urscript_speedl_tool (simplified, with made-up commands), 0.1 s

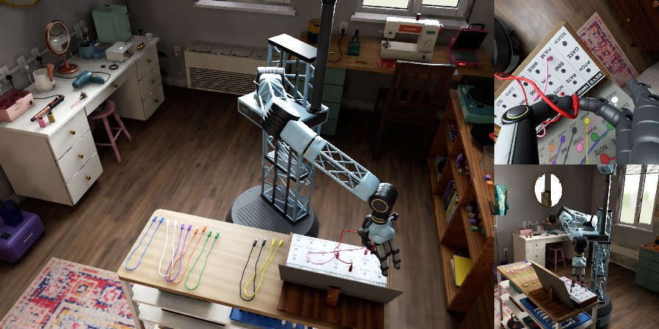R 484 1226 962, 6 100 -3, 49 -6 -87, 5, tips 0 -17 157, 30 95 177, 0 12 159, -30 95 177. Base. Camera 1410, 0 63 77, 100 0 0

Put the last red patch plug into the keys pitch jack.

speedl(in_tool([0.045, 0.124, 0.086, 0.00, 0.02, -0.18]), a=5)
rq_move(255)
set_thumb([0.000, 0.000, 0.000])
set_index([0.000, 0.000, 0.000])
set_middle([0.000, 0.000, 0.000])
set_ring([0.000, 0.000, 0.000])
set_base([0.000, 0.000, 0.00])
